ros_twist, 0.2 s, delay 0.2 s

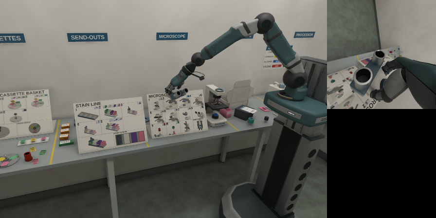R 612 -336 349, -2 -57 -82, 96 23 -18, 52, tips 15 15 124, 23 82 125, 6 82 125. Base. Camera 1117 749 796, -34 -83 -43, -93 37 3

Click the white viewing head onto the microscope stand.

twist: {linear: {x: 0.000, y: -0.003, z: 0.001}, angular: {x: 0.00, y: 0.00, z: 0.00}}
gripper: {position: 0.037}
thumb: {thumb_x: 0.000, thumb_y: 0.000, thumb_z: 0.000}
index: {index_x: 0.000, index_y: 0.000, index_z: 0.000}
middle: {middle_x: 0.000, middle_y: 0.000, middle_z: 0.000}
cmd_vel: {linear: {x: -0.062, y: 0.000}, angular: {z: -0.02}}
